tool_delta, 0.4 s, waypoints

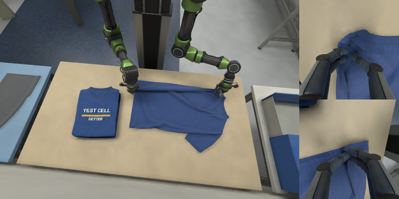R -99 897 473, 5 92 40, 10 -40 91, 0, tips 0 -6 144, 12 7 146, -12 7 146. L 506 921 448, 0 100 0, -14 0 -99, 4, tips 0 11 145, 12 -10 146, -12 -10 147. Base. Camera 942, 1 92 39, 100 -1 0

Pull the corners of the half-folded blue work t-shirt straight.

R501486511497500500500t500507497i500495498m500495498 L505500503500499497503t500501501i500495502m500500499
